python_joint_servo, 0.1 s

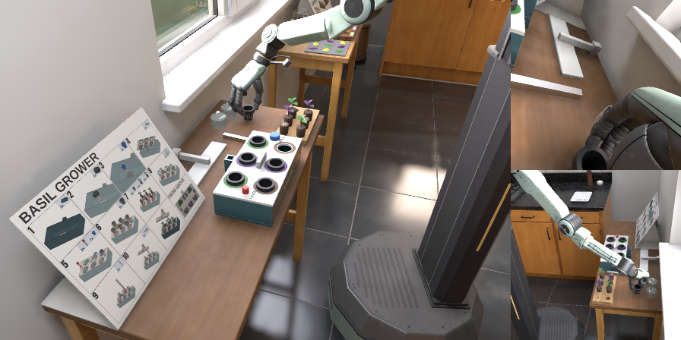R joints 36 37 32 40 -62 -88, 639 -257 49, 0 0 -100, 83 56 0, 42, tips 20 24 148, 31 85 150, 8 86 149, -13 49 76. Torso joints 822. Base. Camera 539 1018 730, 5 -80 -60, -100 -5 -1
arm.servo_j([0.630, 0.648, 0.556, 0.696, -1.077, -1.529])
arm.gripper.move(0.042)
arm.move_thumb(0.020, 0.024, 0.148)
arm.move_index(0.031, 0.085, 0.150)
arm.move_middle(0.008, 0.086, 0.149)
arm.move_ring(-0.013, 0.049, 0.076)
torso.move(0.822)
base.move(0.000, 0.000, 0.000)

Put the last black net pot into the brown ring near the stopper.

arm.servo_j([0.622, 0.579, 0.741, 0.661, -1.168, -1.449])
arm.gripper.move(0.027)
arm.move_thumb(0.020, 0.034, 0.147)
arm.move_index(0.031, 0.079, 0.149)
arm.move_middle(0.008, 0.080, 0.149)
arm.move_ring(-0.013, 0.049, 0.073)
